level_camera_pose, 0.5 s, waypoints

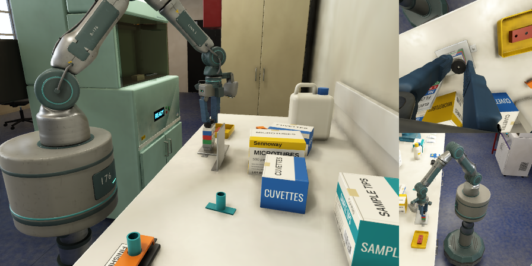R 54 282 1088, 0 100 0, 77 0 64, 28. Camera 399, 0 30 95, 100 1 0
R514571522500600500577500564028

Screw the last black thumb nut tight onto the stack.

R514571522500600500577500564043
